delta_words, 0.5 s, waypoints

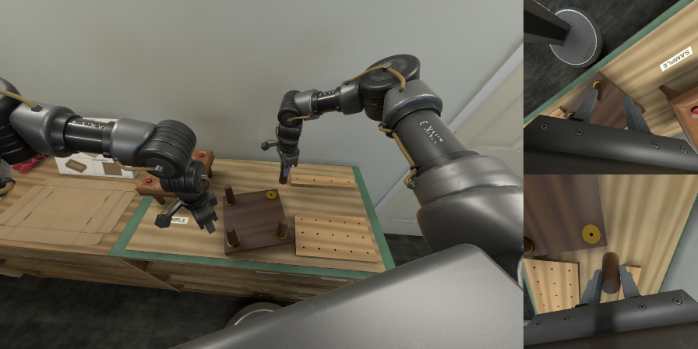R 95 560 515, 0 100 0, -25 0 97, 30. L -163 499 250, 0 100 0, -60 0 80, 47. Base. Head -16 49. Camera 744, 0 75 66, 100 0 0

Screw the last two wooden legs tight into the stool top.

R left 34 up 12 near 29 ccw 44 close 30 L right 59 down 19 away 9 ccw 24 B500500500
